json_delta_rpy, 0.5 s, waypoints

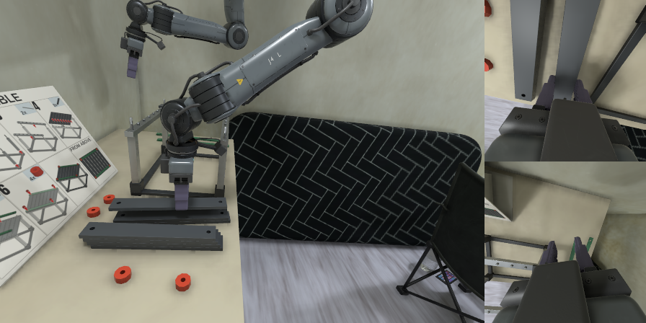R 373 -312 302, 20 -10 -98, -1 -100 10, 36. L 294 229 62, 0 0 -100, -27 -96 0, 39. Base. Camera 393 688 381, -44 -80 -40, -89 44 12

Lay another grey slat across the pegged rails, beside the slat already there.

{"right": {"position": {"x": -0.3, "y": -0.1, "z": 0.1}}, "left": {"position": {"x": -15.0, "y": -36.8, "z": 172.6}, "rotation": {"roll": 0.0, "pitch": -0.3, "yaw": -1.1}, "grip": 0.00}}
